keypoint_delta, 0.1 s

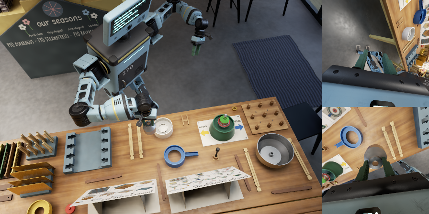R -169 1176 687, 0 100 0, -99 0 10, 37. L 139 1252 1290, -23 83 -51, -58 -54 -61, 42. Base. Camera 1469, -7 83 56, 100 8 0

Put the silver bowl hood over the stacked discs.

R540485520495501500507501499 L500500500
